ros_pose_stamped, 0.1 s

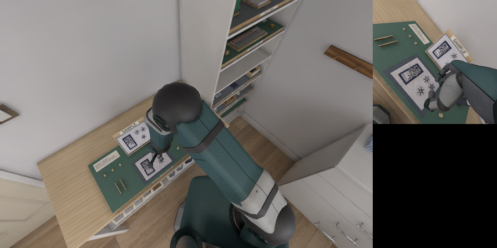R 241 412 143, -11 -21 -97, 43 87 -24, 18, tips 17 24 107, 17 70 108, 6 44 74. Base. Camera 5 190 971, 49 13 -87, 25 -97 0
pose: {position: {x: 0.2410, y: 0.4124, z: 0.1426}, orientation: {x: -0.223, y: -0.967, z: 0.117, w: 0.029}}
gripper: {position: 0.0176}
thumb: {thumb_x: 0.0171, thumb_y: 0.0240, thumb_z: 0.1067}
index: {index_x: 0.0173, index_y: 0.0696, index_z: 0.1082}
middle: {middle_x: 0.0059, middle_y: 0.0438, middle_z: 0.0742}
base: {forward: 0.0000, left: 0.0000, turn_left: 0.000}

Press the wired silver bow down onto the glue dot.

pose: {position: {x: 0.2597, y: 0.3989, z: 0.1485}, orientation: {x: -0.244, y: -0.962, z: 0.118, w: 0.031}}
gripper: {position: 0.0175}
thumb: {thumb_x: 0.0170, thumb_y: 0.0239, thumb_z: 0.1062}
index: {index_x: 0.0170, index_y: 0.0702, index_z: 0.1086}
middle: {middle_x: 0.0058, middle_y: 0.0438, middle_z: 0.0736}
base: {forward: 0.0001, left: 0.0000, turn_left: 0.000}
